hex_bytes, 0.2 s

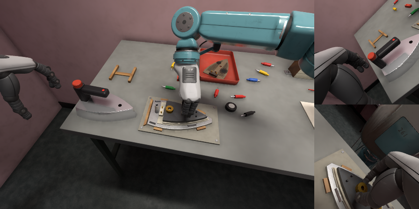R 87 352 269, 0 100 0, -3 0 -100, 10, tips 15 29 124, 15 64 126, 6 44 74. L -279 265 239, 0 100 0, -19 0 -98, 84, tips 15 3 124, 24 -96 125, 7 -97 125. Base. Camera 1203, 0 77 63, 100 0 0

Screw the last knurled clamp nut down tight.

7FE7FC809806800822EB87FB80E7FB8057EF7F7800800800800800800800800800206800800800800800800800800800800800800
